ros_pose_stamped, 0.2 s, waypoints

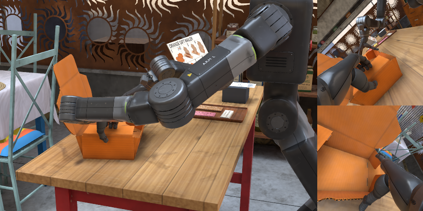R 484 -10 65, 3 4 -100, 99 -13 2, 96, tips 12 -25 115, 27 144 97, 4 158 95, -18 145 98, -38 123 85. L 479 208 89, -2 -46 -89, 7 89 -46, 45, tips 16 -17 124, 21 -77 125, 4 -76 125, -13 -77 122, -28 -79 109. Base. Camera -70 1402 574, 29 -91 -29, -95 -31 0
right_pose: {position: {x: 0.4838, y: -0.0103, z: 0.0650}, orientation: {x: -0.752, y: -0.659, z: -0.022, w: 0.005}}
right_gripper: {position: 0.0960}
right_thumb: {thumb_x: 0.0118, thumb_y: -0.0250, thumb_z: 0.1148}
right_index: {index_x: 0.0270, index_y: 0.1435, index_z: 0.0968}
right_middle: {middle_x: 0.0039, middle_y: 0.1584, middle_z: 0.0953}
right_ring: {ring_x: -0.0179, ring_y: 0.1448, ring_z: 0.0975}
right_little: {little_x: -0.0381, little_y: 0.1232, little_z: 0.0852}
left_pose: {position: {x: 0.4786, y: 0.2077, z: 0.0888}, orientation: {x: 0.036, y: 0.971, z: -0.235, w: 0.001}}
left_gripper: {position: 0.0446}
left_thumb: {thumb_x: 0.0156, thumb_y: -0.0167, thumb_z: 0.1241}
left_index: {index_x: 0.0209, index_y: -0.0770, index_z: 0.1252}
left_middle: {middle_x: 0.0045, middle_y: -0.0757, middle_z: 0.1251}
left_ring: {ring_x: -0.0126, ring_y: -0.0769, ring_z: 0.1217}
left_little: {little_x: -0.0276, little_y: -0.0791, little_z: 0.1093}
base: {forward: 0.0000, left: 0.0000, turn_left: 0.000}

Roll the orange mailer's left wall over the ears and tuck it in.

right_pose: {position: {x: 0.4820, y: -0.0007, z: 0.0636}, orientation: {x: -0.783, y: -0.622, z: -0.019, w: 0.010}}
right_thumb: {thumb_x: 0.0149, thumb_y: -0.0226, thumb_z: 0.1164}
right_index: {index_x: 0.0271, index_y: 0.1436, index_z: 0.0967}
right_middle: {middle_x: 0.0039, middle_y: 0.1544, middle_z: 0.1003}
right_ring: {ring_x: -0.0179, ring_y: 0.1444, ring_z: 0.0977}
left_pose: {position: {x: 0.4789, y: 0.2073, z: 0.0875}, orientation: {x: 0.037, y: 0.972, z: -0.233, w: 0.000}}
left_gripper: {position: 0.0442}
left_thumb: {thumb_x: 0.0146, thumb_y: -0.0167, thumb_z: 0.1241}
left_middle: {middle_x: 0.0048, middle_y: -0.0750, middle_z: 0.1252}
left_ring: {ring_x: -0.0126, ring_y: -0.0770, ring_z: 0.1217}
left_little: {little_x: -0.0276, little_y: -0.0793, little_z: 0.1093}
base: {forward: 0.0001, left: 0.0000, turn_left: 0.000}
